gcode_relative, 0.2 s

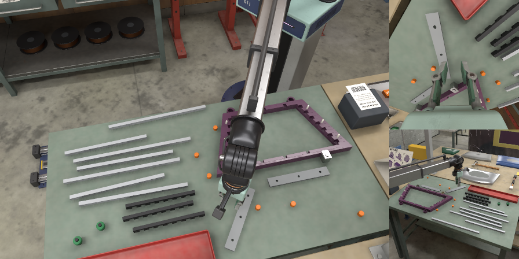R 841 445 85, 1 0 -100, 30 -95 0, 30. Base. Camera 1166 628 965, -40 -40 -82, -70 71 -1

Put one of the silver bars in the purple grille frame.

G91 G1 X11.8 Y-43.5 Z0.6 A0.0 B0.0 C-4.9 S23.6
